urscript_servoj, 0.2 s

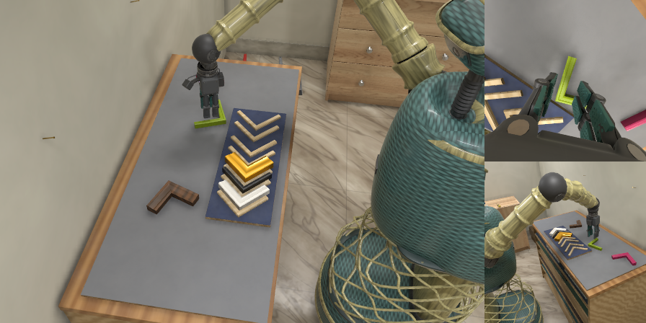R joints 135 22 39 98 -48 -61 16, 762 -101 86, 1 0 -100, 49 -87 0, 39. Torso joints 415. Base. Camera 334 986 1102, 19 -64 -74, -96 -28 0
servoj([2.3506, 0.3777, 0.6730, 1.7149, -0.8335, -1.0570, 0.2838])
rq_move(165)
set_torso([0.415])
set_base([0.000, 0.000, 0.0000])

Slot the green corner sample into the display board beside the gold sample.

servoj([2.3366, 0.3711, 0.6622, 1.7221, -0.8418, -1.0315, 0.2903])
rq_move(168)
